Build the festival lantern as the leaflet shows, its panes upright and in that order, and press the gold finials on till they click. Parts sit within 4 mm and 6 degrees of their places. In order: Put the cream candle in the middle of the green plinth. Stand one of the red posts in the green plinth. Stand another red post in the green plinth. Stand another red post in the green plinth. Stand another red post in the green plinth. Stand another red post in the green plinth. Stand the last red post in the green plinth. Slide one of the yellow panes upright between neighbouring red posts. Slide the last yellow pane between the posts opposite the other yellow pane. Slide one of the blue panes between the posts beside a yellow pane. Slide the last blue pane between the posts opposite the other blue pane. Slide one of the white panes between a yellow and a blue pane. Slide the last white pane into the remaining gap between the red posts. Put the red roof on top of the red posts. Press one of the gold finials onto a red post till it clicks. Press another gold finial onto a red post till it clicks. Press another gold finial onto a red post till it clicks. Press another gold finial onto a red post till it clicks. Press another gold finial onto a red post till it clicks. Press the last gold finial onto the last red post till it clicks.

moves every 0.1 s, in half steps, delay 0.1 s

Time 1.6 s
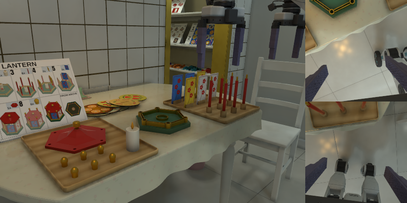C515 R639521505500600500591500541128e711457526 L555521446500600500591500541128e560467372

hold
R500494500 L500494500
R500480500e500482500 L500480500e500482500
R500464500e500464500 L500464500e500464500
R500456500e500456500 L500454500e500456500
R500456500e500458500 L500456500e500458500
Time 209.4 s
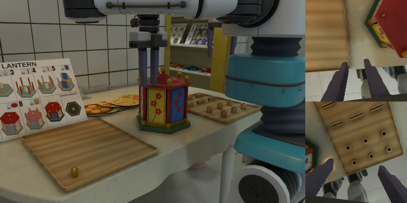C515 R582523536500600500598500519100e657462543 L498541452500600501571499570036e467480386

L436550427
L434550428
L435550430
L437550429
L436550427
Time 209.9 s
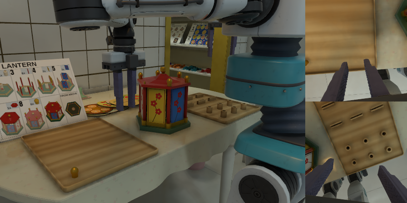C515 R582523536500600500598500519100e657462543 L480555432501600501571499570036e473483359

L434550428
L434550428
L436550427
L437550429
L438548431
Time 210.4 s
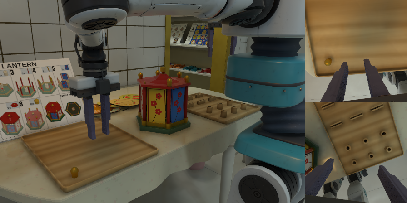C515 R582523536500600500598500519100e657462543 L463569411501600501571499570036e481482342

L441546434
L454536446
L468524463
L483512483
L494504496498498501500
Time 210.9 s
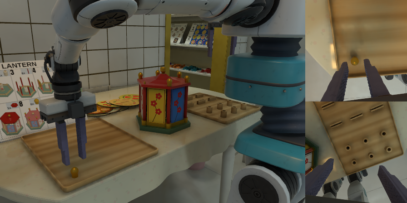C515 R582523536500600500598500519100e657462543 L450579397500600501571499570036e485481337

hold
hold
L501522502
L500544500
L500546500
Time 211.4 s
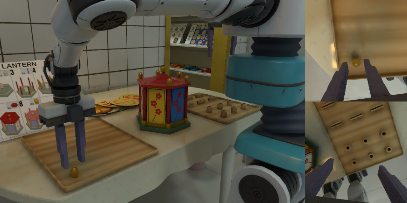C515 R582523536500600500598500519100e657462543 L450582397500600500571500571036e484482338

L500534500
L501518502
hold
hold
L500500500500500500464
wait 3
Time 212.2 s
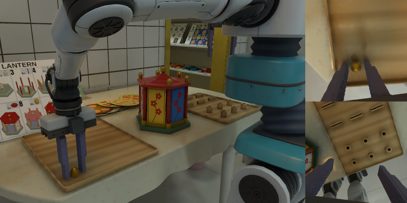C515 R582523536500600500598500519100e657462543 L450589397500600500571500571036e483484340

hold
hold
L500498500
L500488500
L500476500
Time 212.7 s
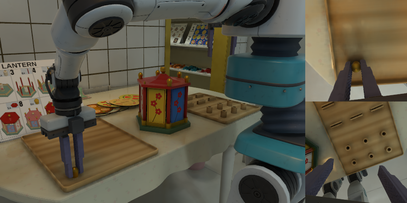C515 R582523536500600500598500519100e657462543 L450588397500600500571500571020e483484340

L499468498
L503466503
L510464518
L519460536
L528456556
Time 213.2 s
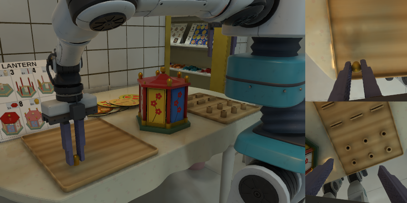C515 R582523536500600500598500519100e657462543 L451579399500600500570500571021e484482338

L537454570e478500527
L542454577
L540452579
L542454578
L543454580
